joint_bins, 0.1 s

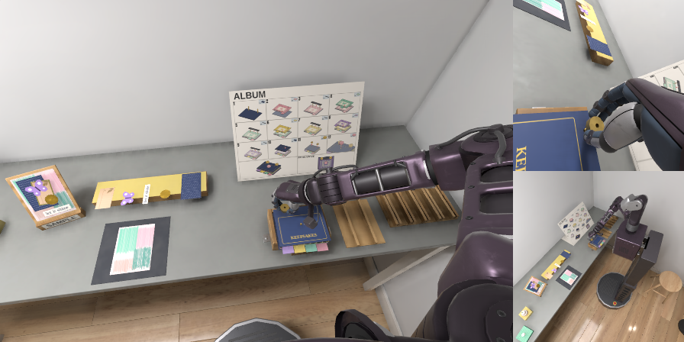R joints 72 56 -121 106 22 -20 56, 423 -176 945, -1 0 -100, 75 66 0, 17, tips 13 25 104, 20 53 105, 5 56 105, -9 36 47, -18 35 42. Torso joints 864. Base. Camera 122 -21 1575, 57 -14 -81, -24 -97 0

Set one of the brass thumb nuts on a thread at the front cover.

124 127 130 125 126 129 129 7 128 128 128 128 128 128 128 128 128 128 128 128 128 128 128 128 128 128 128
